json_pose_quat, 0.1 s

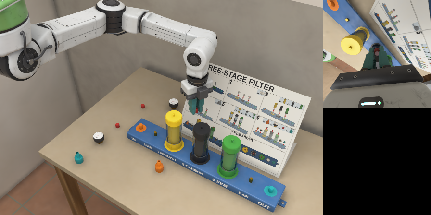R 666 -379 204, 0 0 -100, 79 -61 0, 16. Base. Camera -144 -689 1002, 65 35 -68, 45 -89 -3
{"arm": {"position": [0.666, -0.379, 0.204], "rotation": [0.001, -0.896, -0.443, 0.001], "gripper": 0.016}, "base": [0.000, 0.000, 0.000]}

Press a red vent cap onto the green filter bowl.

{"arm": {"position": [0.645, -0.425, 0.224], "rotation": [0.000, -0.897, -0.443, 0.001], "gripper": 0.007}}
